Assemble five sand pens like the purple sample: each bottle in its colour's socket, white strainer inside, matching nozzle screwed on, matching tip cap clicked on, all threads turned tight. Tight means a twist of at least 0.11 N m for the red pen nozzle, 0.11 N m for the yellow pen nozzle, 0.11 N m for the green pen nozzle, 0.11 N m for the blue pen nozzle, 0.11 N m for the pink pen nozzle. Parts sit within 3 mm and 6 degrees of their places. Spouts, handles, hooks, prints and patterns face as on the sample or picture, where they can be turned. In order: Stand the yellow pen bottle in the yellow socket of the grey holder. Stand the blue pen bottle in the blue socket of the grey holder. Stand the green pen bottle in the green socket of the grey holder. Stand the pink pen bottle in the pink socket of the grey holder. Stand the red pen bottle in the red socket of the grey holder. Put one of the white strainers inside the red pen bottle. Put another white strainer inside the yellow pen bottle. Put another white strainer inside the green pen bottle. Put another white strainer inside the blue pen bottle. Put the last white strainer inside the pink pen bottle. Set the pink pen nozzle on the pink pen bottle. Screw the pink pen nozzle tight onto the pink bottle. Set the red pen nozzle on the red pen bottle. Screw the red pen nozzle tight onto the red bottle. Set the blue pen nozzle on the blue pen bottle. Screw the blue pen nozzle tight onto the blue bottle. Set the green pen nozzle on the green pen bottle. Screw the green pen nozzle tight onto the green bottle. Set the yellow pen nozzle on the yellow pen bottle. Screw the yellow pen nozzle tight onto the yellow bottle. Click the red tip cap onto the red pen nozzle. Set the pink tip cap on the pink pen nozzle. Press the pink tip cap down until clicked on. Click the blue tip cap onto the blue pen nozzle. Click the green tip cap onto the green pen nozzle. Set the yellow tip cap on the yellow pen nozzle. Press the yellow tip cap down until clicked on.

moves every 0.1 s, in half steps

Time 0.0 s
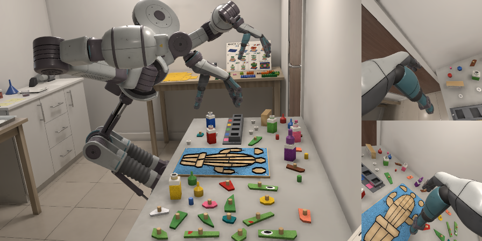C517 R525577551500600500600500500119t521486652i530630654m506630655e385524549 L589556695500600500400500499119t522514652i530370654m506370654e547525807

hold
R500494500e499488503 L500494500e511520495
R498480501e499466506 L497478499e526544484
R498462501e497446507 L497460499e534554475
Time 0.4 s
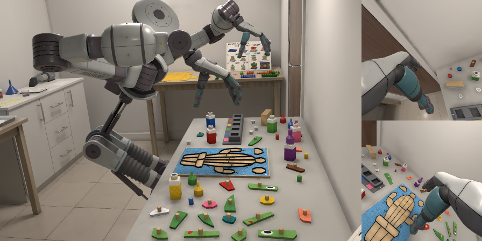C517 R524575551500600500600500500119t521486652i530630654m506630655e385521550 L588553694500600500400500499119t522514652i530370654m506370654e549529806

R500448500e498440504 L500448500e531546467
R500446500e498444501 L501446502e527536464
R500454500e499452498 L500454500502500499500e520526467
R502458499e499454498 L502460499e517524466
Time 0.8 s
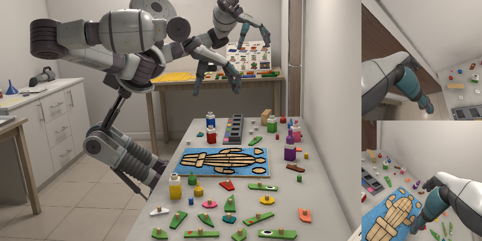C517 R524565551500600500600500500119t521486652i530630654m506630655e385510550 L588543695500600499400500499119t522514652i530370654m506370654e555536800

R502466499e501456497 L502470499e517526466
R502480499e501460497 L502484499501500502500e510520478
L502498499
hold
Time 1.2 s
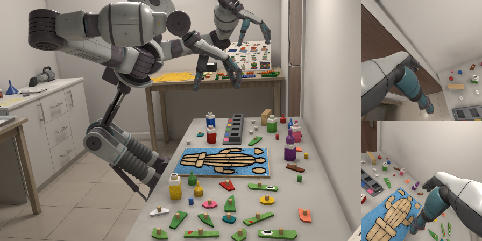C517 R525561551500600500600500500119t521486652i530630654m506630655e385502550 L589540695499600500400499499119t522514652i530370654m506370654e557540795

L500502500
hold
hold
hold
B498497499
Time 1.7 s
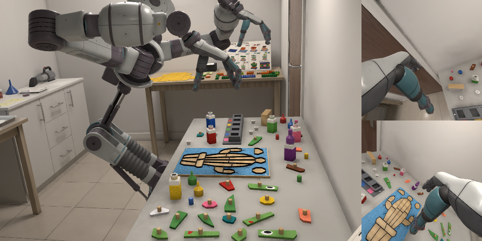C517 R525561551500600500600500500119t521486652i530630654m506630655e385503550 L589540695500600500400500499119t522514652i530370654m506370654e557540795

B496492496
B492487494
B489482491
B487478489
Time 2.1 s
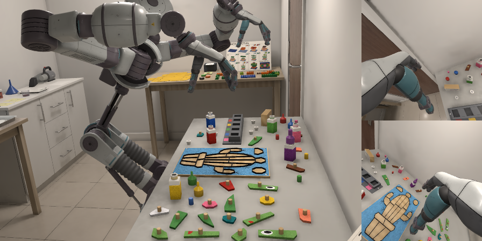C517 R519561544500600500600500498119t521486652i530630654m506630655e380503546 L586540686499600500400499501119t522514652i530370654m506370654e555540789

B485474487
B482470486
B480467484
B478464483
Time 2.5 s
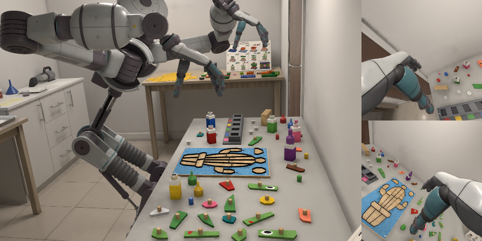C517 R505561528500600500600500494119t521486652i530630654m506630655e368503536 L578540667499600500400499505119t522514652i530370654m506370654e552540772

B477462482
B476461481
B476460480
B476460480
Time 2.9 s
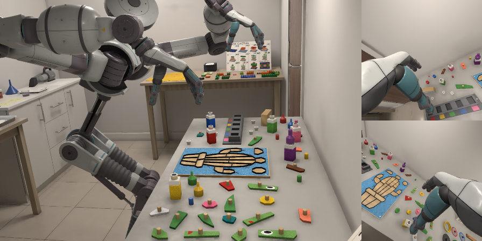C517 R489561510500600500599500490119t521486652i530630654m506630655e350503524 L568540646500600500400500510119t522514652i530370654m506370654e547540750

B476460481
B477462482
B478463482
B479466483
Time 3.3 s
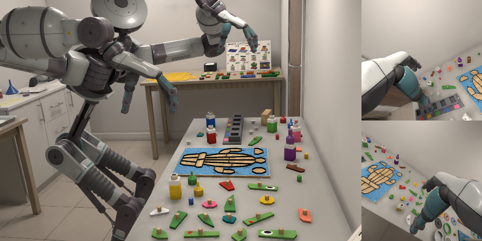C517 R467561489500600500599500484119t521486652i530630654m506630655e332503513 L554540620500600500401500516119t522514652i530370654m506370654e540540728

B481468484
B483472486
B485475488
B488480491
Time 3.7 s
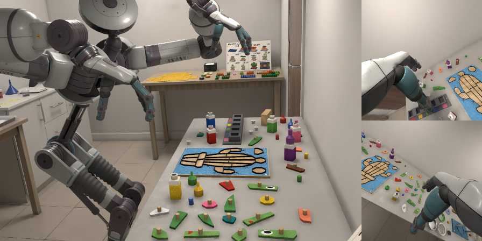C517 R453561477500600500598500480119t521486652i530630654m506630655e317503505 L544540604500600500402500519119t522514652i530370654m506370654e534540711

B491485493
B494490495
B496494497
hold
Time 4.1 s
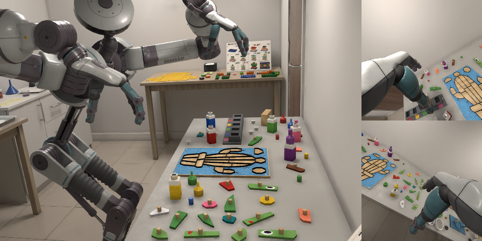C517 R448561473500600500598500479119t521486652i530630654m506630655e311503502 L541540599500600500402500521119t522514652i530370654m506370654e531540705

hold
hold
Ri499500500m500498500
Ri497500500m500476498
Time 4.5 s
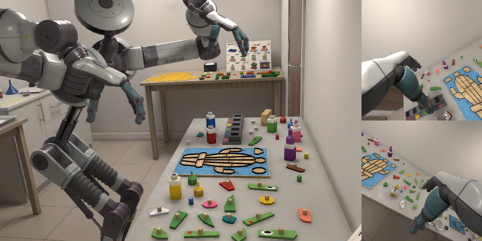C517 R448561473500600500598500479119t521486652i529630654m506629654e311503502 L541540600500600500402500520119t522514652i530370654m506370654e531540705

Ri494500500m500446482
Ri493500499m502433454
Rm503452448
Rm502479463
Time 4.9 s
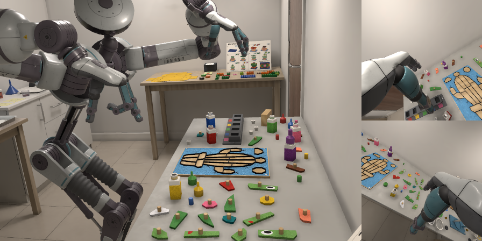C517 R448561473500600500598500479085t521486652i522626654m508557606e311503502 L541540600500600500402500521119t522514652i530370654m506370654e531540705

hold
Rm500498492
Ri499499500m500500494
R501492502t500503501i499496500 L501494506e497488511
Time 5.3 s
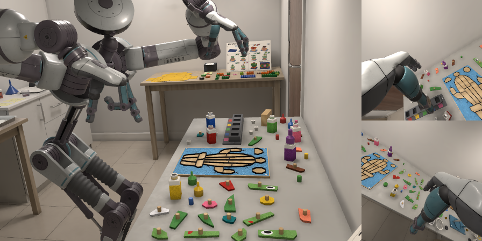C517 R448561473500600500598500479082t521486652i522623655m508554594e311503502 L541540599500600500402500521119t522514652i530370654m506370654e531540705

R505480504t500507501i500493500 L505484516e492464529
R515488512500492500500t500510501i500493499 L512482542e480444566
R527514521500480500500t500511501i500493499e508502483 L519490573e464434609
R535536526500460500500t500510500i500493499e529548447 L529500600500502500500e444434645
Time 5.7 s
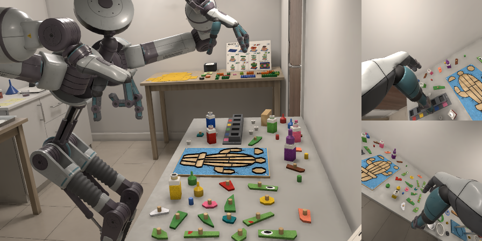C517 R451561475500600500599500488066t522498653i521613655m508555593e313503500 L544537609500600501402500521119t522514652i530370654m506370654e527530717

R534544524500442500500t500510500i500492500 L536510619498506501500e437468649
R532538518500430500500t500511500i500490500 L537506625498508501500e438506639
R526538515500426500500t500511500i500489500 L537514625498508501500e439530622
R525534518500424500500t500511500i500489500 L538512627500508500500e436536614
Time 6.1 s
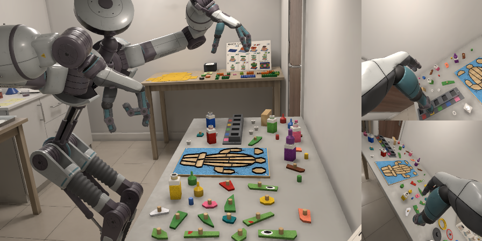C517 R456568479500600500596500529049t522510653i521602655m508555593e321519486 L550539631500600500403500525119t522514652i530370654m506370654e515529744

R525532518501426502500t500510500i500495500 L537512630500508500500e431532606
R524534516501426502500t500510500i500495500 L536512628500508500500e428534601
R523536514499426503500t500501500i500496500 L537512625500508500500e426532590
R523536514498426501500t500509499i501485498m500500497 L537514625500508500500e429540579
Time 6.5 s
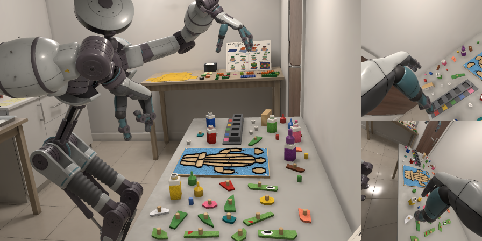C517 R462576483501600500564500577034t522520653i522594655m508555593e335529475 L558542660500600500405500532119t522514652i530370654m506370654e501536765

R524534516499426503500t499500500i500498500m501500500 L537512625500508500500e429536572
R524534516499426503500t500503500m500500501 L538514627500506500500e428526566
R524534516499424503500 L538512627500508500500e424514563
R523536514499426503500 L536512628500508500500e425514558
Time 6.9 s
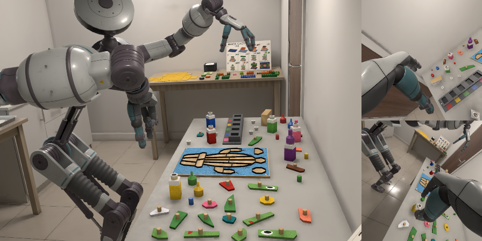C517 R466583486501600500517500598030t521523653i522592655m508555593e353537466 L565544685500600500407500537119t522514652i530370654m506370654e486541778

R523536514499426503500 L535512626500508500500e432510546
R524536516498426501500 L537512625500508500500e440508539
R526534515498426501500 L537512625500508500500e442502536
R524536516497426502500 L535516626500508500500
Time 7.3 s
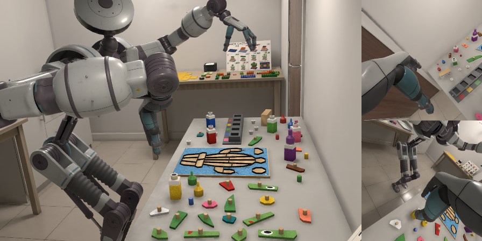C517 R471590489501600501467500594030t521523653i522593655m508555593e372544461 L572547710500600499409500543119t522514652i530370654m506370654e473543787

R523534514497426502500 L537512625502508499500
R520528514498436501500 L532510605502506499500
R515522509499454503500 L523506575
R508514505498468501500 L514504550500502500500
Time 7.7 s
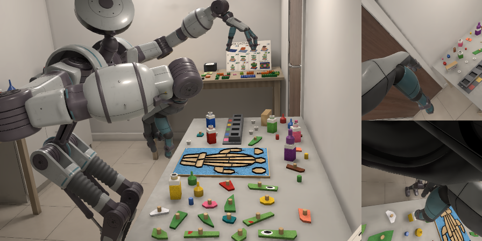C517 R475595492501600501433500574030t521523653i522593655m508555593e388551459 L578549730500600500411500546119t522514652i530370654m506370654e466544790

R505514504498474501500 L510502543
R506512506498474501500e528504499 L510504543502502499500
R509514506498474501500e528492499 L513504544502502499500
R510510505498476501500e525480499 L513506541500502500500
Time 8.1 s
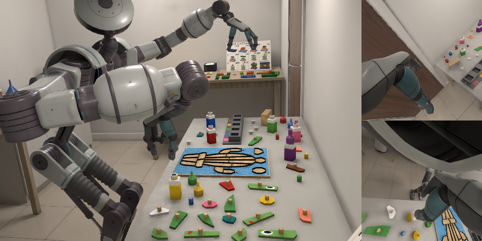C517 R476597493500600501422500562030t521523653i522593655m508555593e393551459 L580549737500600500412500547119t522514652i530370654m506370654e465544791

R508512505498476501500e521476499 L512504539
R508512505500476500500e521476499 L509504537
R506512506500476500500e521474499 L509502534500502500500
R508510505500478500500e519478500 L509504534
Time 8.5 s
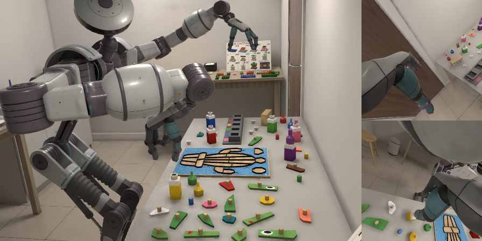C517 R478600494500600500412500547030t521523653i522593655m508555593e398547459 L582550746500600499412500548119t522514652i530370654m506370654e464544791

R508510505500478500500e519478500 L511504533
R513522510500464500500e533476501 L512504539
R521538515499446498500e551474504 L513508544
R525546518497448499500e553478505 L510506536
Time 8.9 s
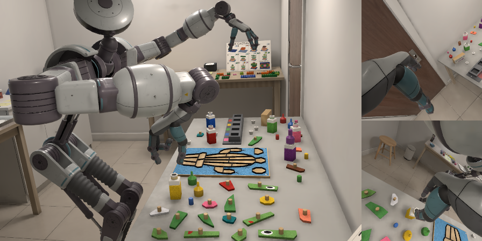C517 R481606496500600501402500519030t521523653i522593655m508555593e404542460 L585551754500600500412500548119t522514652i530370654m506370654e464544791

R520546514498468501500e540486504 L506502517
R510536508500486500500e524494501
L498498497502500499500
hold
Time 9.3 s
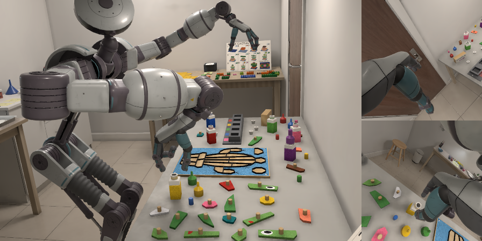C517 R483611498500600501400500510030t521523653i522593655m508555593e410540461 L585551755500600500412500548119t522514652i530370654m506370654e464544791

hold
hold
L501502502
hold
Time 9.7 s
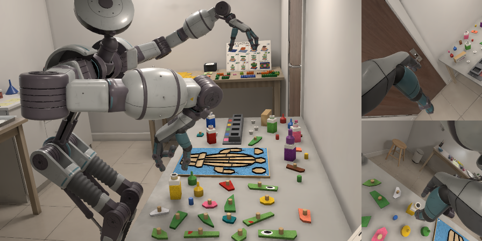C517 R483611498500600500400500510030t521523653i522593655m508555593e409540461 L585551755500600500412500548119t522514652i530370654m506370654e464544791

R501510502
R500524504
R501536506
R500540504
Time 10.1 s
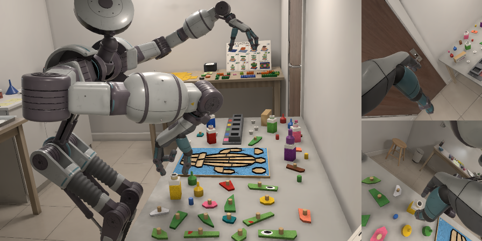C517 R483616499500600500400500510030t521523653i522593655m508555593e410541461 L585551755500600500412500548119t522514652i530370654m506370654e464544791

R501538502
R499534498
R499524498
hold
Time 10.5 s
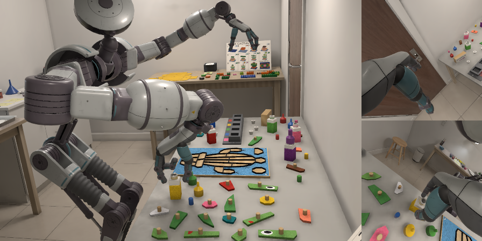C517 R483622498500600500400500510030t521523653i522593655m508555593e411543461 L585551755500600500412500548119t522514652i530370654m506370654e464544791

hold
hold
R501502502t500502500i500497500
Rt500506500i501494500
R500502500t500509500i501491500
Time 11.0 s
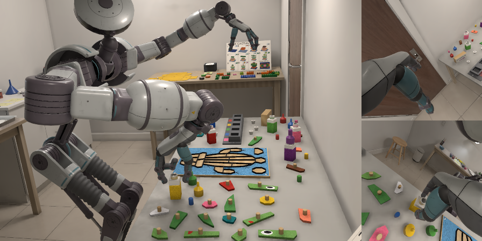C517 R483623499500600500400500510029t521524653i522591655m508555593e412543461 L585551755500600500412500548119t522514652i530370654m506370654e464544791

Rt500511500i501489500
Rt500501500i500498500
Rt500504499i500495499m500500498
Rt501508498i501492498m500499496
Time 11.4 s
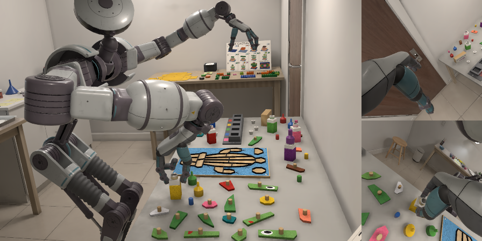C517 R483623498500600500400500510017t522532653i523583655m508555592e411543461 L585551755500600500412500548119t522514652i530370654m506370654e464544791

Rt501511497i501490497
Rt501512497i502489497m500500496
Rm500500496
Rm500500496
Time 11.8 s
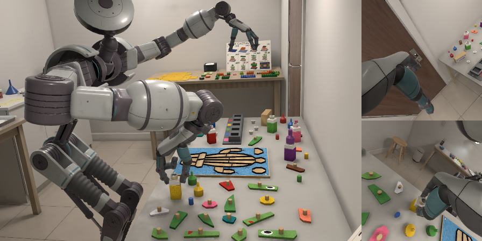C517 R483623498500600500400500510015t522533653i523582654m508554587e412543461 L585551755500600500412500548119t522514652i530370654m506370654e464544791

R500496500m500500496
R501474502m500500496
R503448505
R508424521500504500500m500500496e507476500
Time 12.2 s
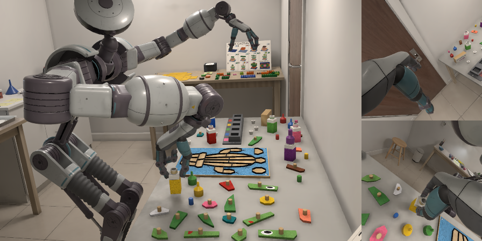C517 R483616499500600500401500510015t522533653i523582654m508554582e411542461 L585551755500600500412500548119t522514652i530370654m506370654e464544791

R517412539500508500500e523470507
R532420567498514501500e547466511
R544438590500520500500m500502498e566474516
R553464609501528502500e578476520
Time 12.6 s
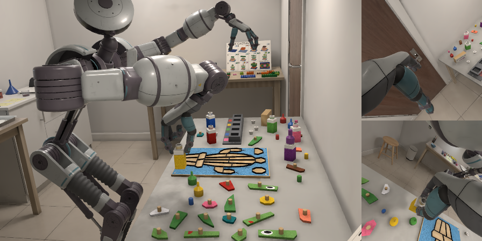C517 R489602511501600499402501519015t522533653i523582654m508555579e419536463 L585551755500600500412500548119t522514652i530370654m506370654e464544791

R554480615503534501500e580484523
R555494616503536501500e580484526
R553500617502538499500e579492529
R556502618502538499500e578492532
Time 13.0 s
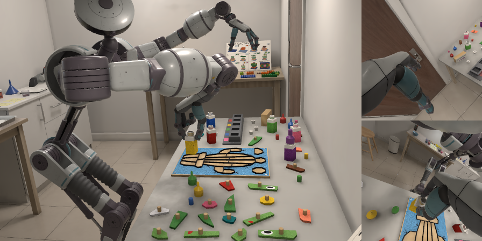C517 R501600537500600499411501545016t522533653i523582654m508556578e435533468 L585551755500600500412500548119t522514652i530370654m506370654e464545791

R557502620502538499500e574492532
R556504618503538498500e574494537
R556502618503538498500e570496537
R556502618503538498500e569496540
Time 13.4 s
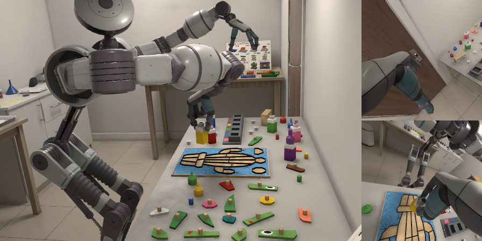C517 R510600558500600499423501564016t522533653i523582654m508556578e450531475 L585551755500600500412500548119t522514652i530370654m506370654e464544791

R556502618503538498500e568496542
R556502618503538498500e565490545
R554504619503536498500e563494546
R556504618503536498500e564494550
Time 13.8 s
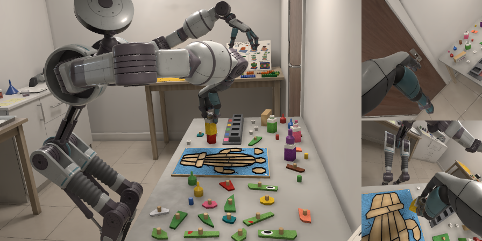C517 R522600584500600499444501583016t522533653i523582654m508556578e464529485 L585551755500600500412500548119t522514652i530370654m506370654e464544791

R557502620502538496500e564494555
R556502618502538496500e562488558
R556502618502538496500e558482560
R556504618502538499500e560484567
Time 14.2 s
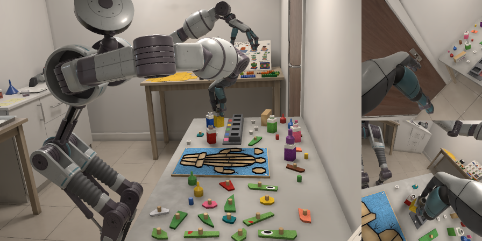C517 R533601608500600499467501594016t522533653i523582654m508556578e477526497 L585551755500600500412500548119t522514652i530370654m506370654e464544791

R557502620502538496500e557480570
R557504620502538496500e556476576
R556502618502538496500e552470581
R556502618501538497500e551464591
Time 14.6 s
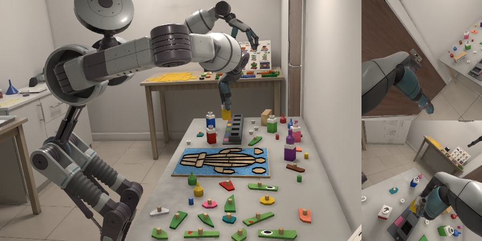C517 R543601629500600499489501599016t522533653i523582654m508556578e489521513 L585551755500600500412500548119t522514652i530370654m506370654e464544791

R556506618501536497500e550464601
R559506619502532496500e546462605
R556512618502528496500e543472608
R551524610501522497500e541492604
